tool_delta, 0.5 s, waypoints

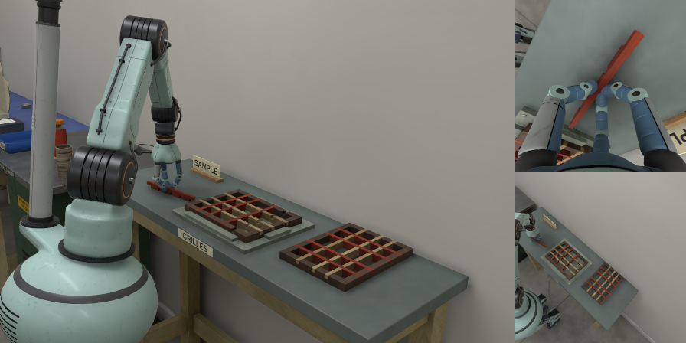R -272 610 1619, 0 100 0, 57 0 82, 4, tips 0 -13 145, 5 7 143, -5 7 143. Base. Camera 633, 1 32 95, 100 -3 0

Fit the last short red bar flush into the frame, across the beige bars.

R472499448501499514529t500530478i471480470m530479469 B500501500
